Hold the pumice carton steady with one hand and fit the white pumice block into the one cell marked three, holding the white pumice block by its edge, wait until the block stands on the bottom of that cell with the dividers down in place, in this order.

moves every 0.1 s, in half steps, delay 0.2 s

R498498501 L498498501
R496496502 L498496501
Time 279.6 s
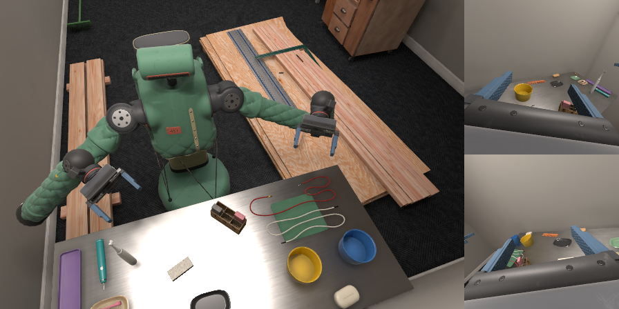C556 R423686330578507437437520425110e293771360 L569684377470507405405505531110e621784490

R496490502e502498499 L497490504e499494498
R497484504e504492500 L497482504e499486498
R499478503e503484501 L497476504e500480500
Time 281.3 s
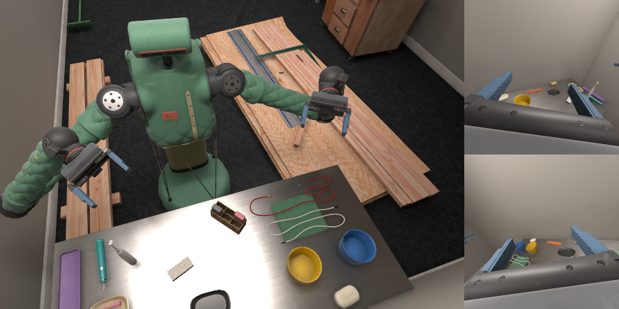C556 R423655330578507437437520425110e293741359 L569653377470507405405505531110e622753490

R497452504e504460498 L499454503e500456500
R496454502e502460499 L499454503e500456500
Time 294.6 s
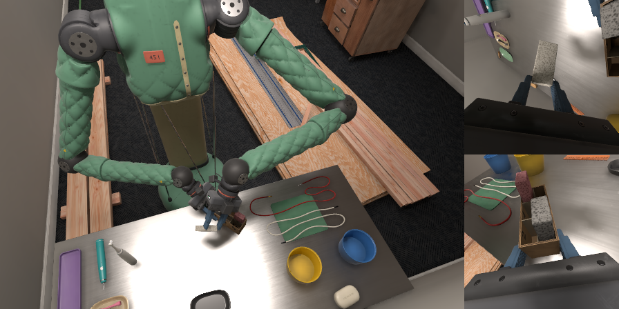C556 R491762353570553452443500418053e331746410 L485723327463573442587550507039e607686433

L519480531480528481500
L519484531482526480500
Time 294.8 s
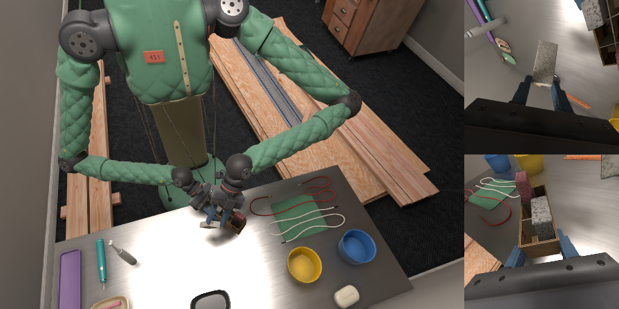C556 R491762353570553452443500418053e331746410 L488721330462571441590543494039e610682436

L519486531482526480500
L519488531480528479500
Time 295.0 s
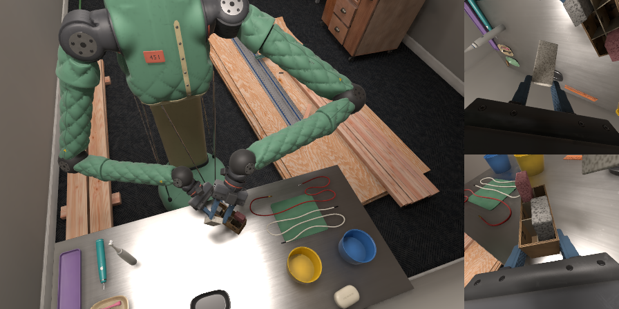C556 R491762353570553452443500418053e331746410 L490719333461570440592536483039e613678439

L517490532480528481500
L517494534480528481500
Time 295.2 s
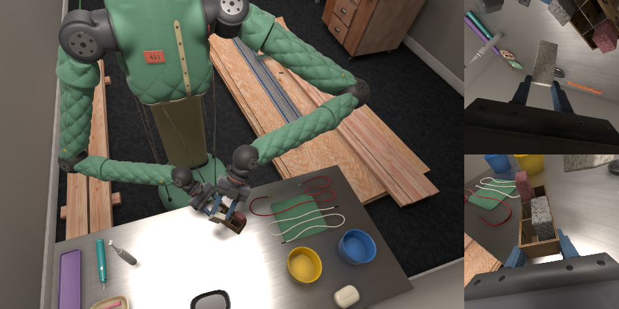C556 R491762353570553452443500418053e331746410 L492718336460568439592528471039e616675443

L513498536482526480500
L514500533482526480500
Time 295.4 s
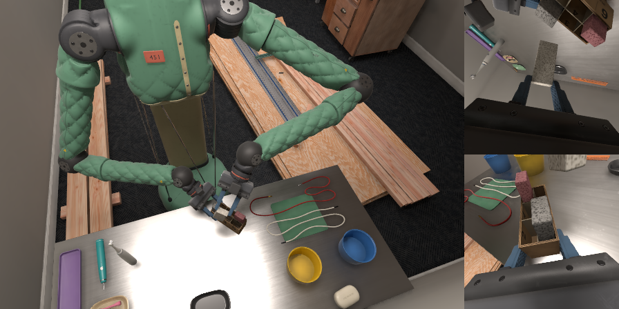C556 R491762353570553452443500418053e331746410 L495718340458566438589516458039e619672447

L511502528484524484500
L507502526486520487500
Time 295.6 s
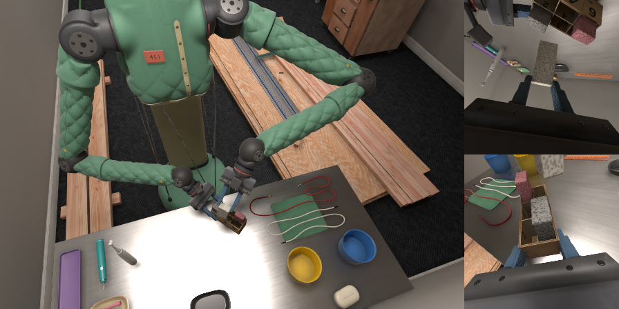C556 R491762353570553452443500418053e331746410 L497718343457565437586507449039e621669450

L502502517492510490500
hold
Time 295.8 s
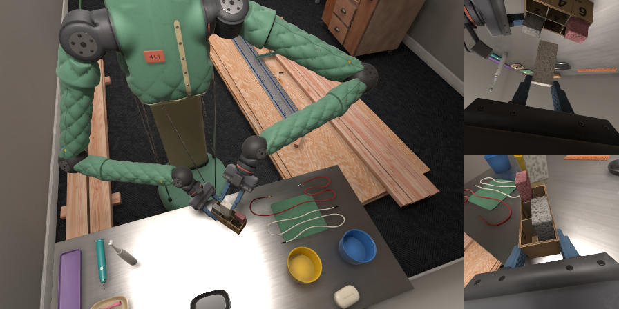C556 R491762353570553452443500418053e331746410 L497718345456564437583502444039e622668453

hold
L496498502500500500500
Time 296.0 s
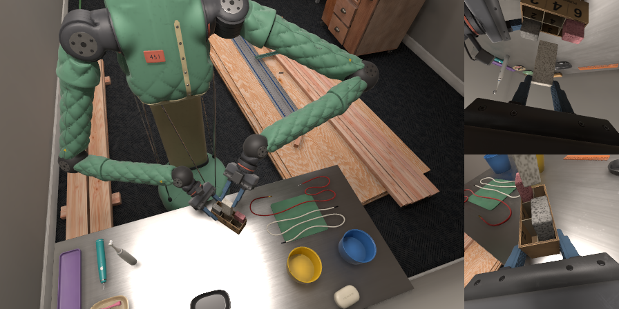C556 R491762353570553452443500418053e331746410 L497719346457565437582500443039e622667453

L496498502
L496506500498502501500
L493516499496504502500
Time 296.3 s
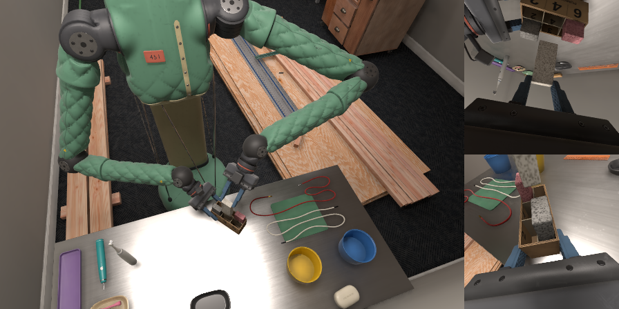C556 R491762353570553452443500418053e331746410 L497719346457565437582500443039e622667453

L495526498
L496532500
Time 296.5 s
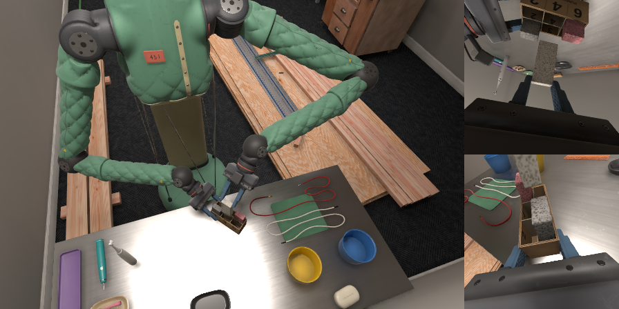C556 R491762353570553452443500418053e331746410 L497721346455564437581500442039e622668454

L496530502e494510494
L496526502
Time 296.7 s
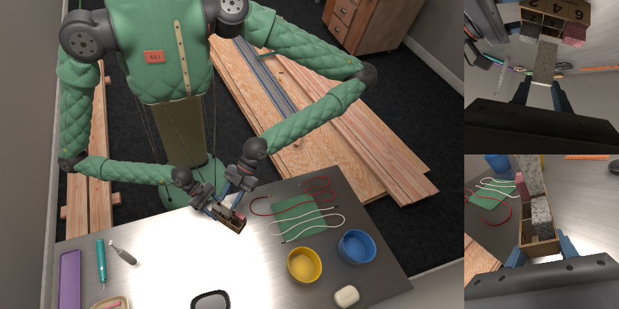C556 R491762353570553452443500418053e331746410 L497724345455563437581500442039e621670454

L498516501
L499510503
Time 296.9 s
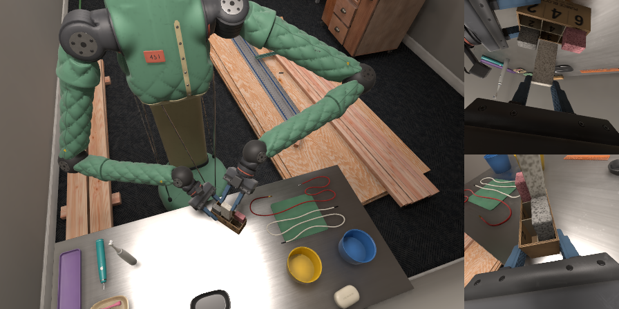C556 R491762353570553452443500418053e331746410 L497727346455563437581500442039e621671454

L498502501
hold
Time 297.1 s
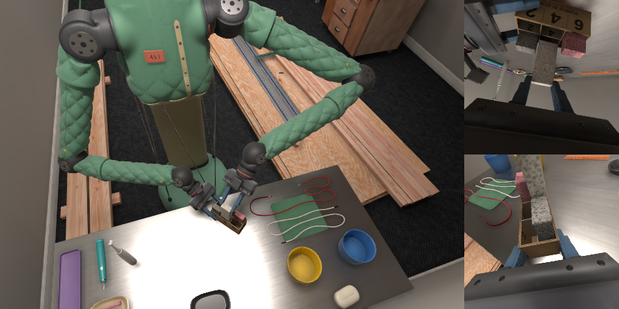C556 R491762353570553452443500418053e331746410 L497729346455563437581500442039e621672454

L496498502
hold
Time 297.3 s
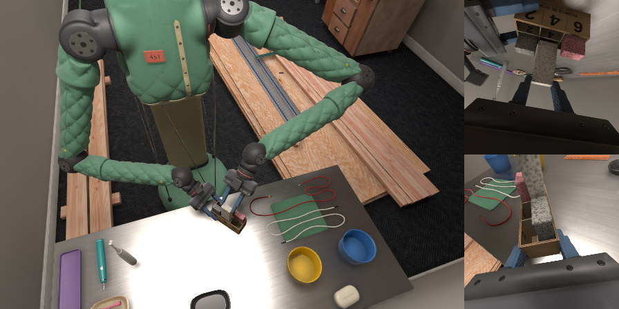C556 R491762353570553452443500418053e331746410 L497729345455563437581500442039e621672454

hold
hold
L496496500
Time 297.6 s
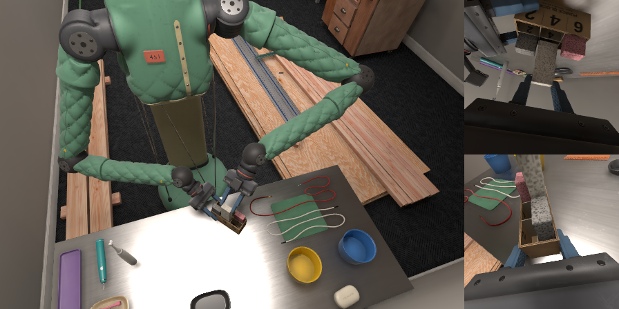C556 R491762353570553452443500418053e331746410 L497729346455563437581500442039e621672454

L494496501
hold
L496498502
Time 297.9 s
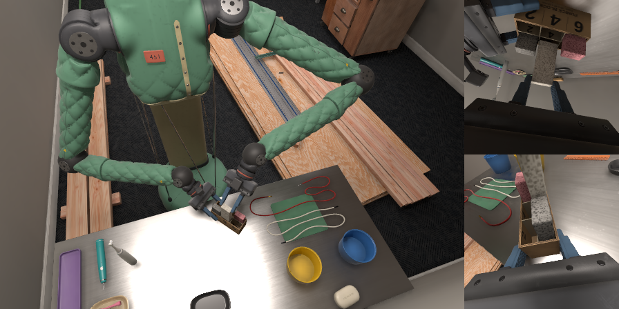C556 R491762353570553452443500418053e331746410 L496729346455563437581500442039e621672453

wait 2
L499500503499500498500
L501506502
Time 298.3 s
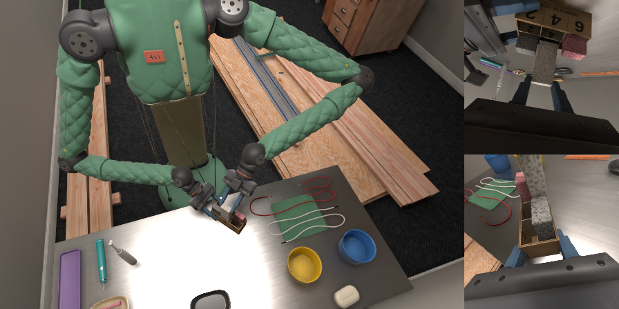C556 R491762353570553452443500418053e331746410 L496729345455563437581500442039e621672453

L501512502501498497500
L498518501
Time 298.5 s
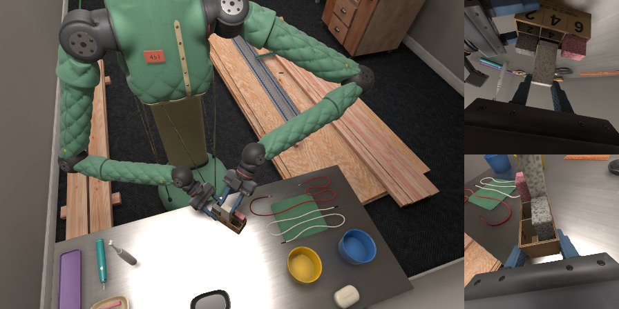C556 R491762353570553452443500418053e331746410 L497730346455563437581499442039e621673454

L496524502500500500500
L496530502
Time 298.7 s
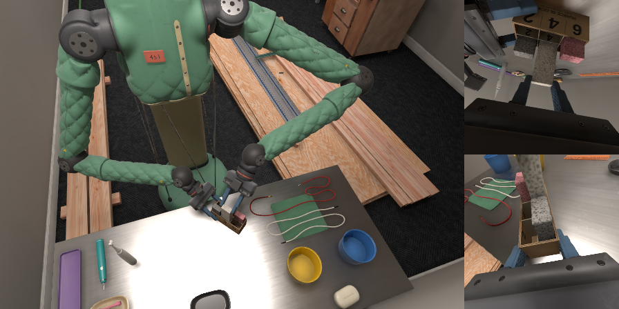C556 R491762353570553452443500418053e331746410 L497733345456564437582499442039e620674454

L498530501
L496528502
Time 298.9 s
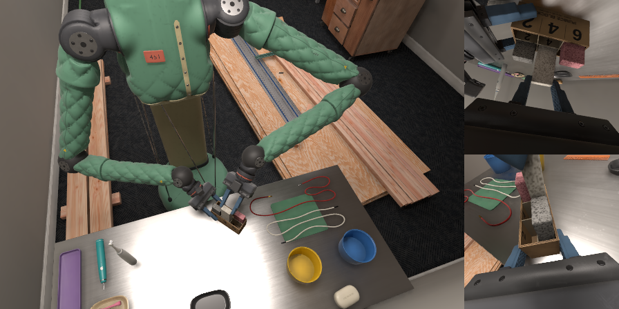C556 R491762353570553452443500418053e331746410 L497735345456564437582499442039e620675454

L496522502
L498514501
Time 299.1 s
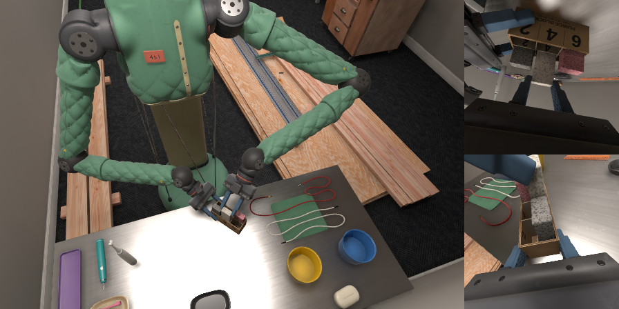C556 R491762353570553452443500418053e331746410 L497739346456564437581499442039e619677454

hold
hold
